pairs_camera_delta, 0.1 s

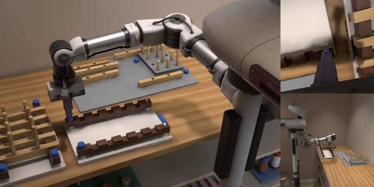R -236 63 1277, -1 82 57, -93 21 -31, 0. Base. Camera 855, 0 -82 -57

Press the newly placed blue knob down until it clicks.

position x=+0 y=+16 z=+11 rotation rx=-0.1 ry=+0.1 rz=-0.3 | base forward=+0 left=+0 turn_left=+0.0
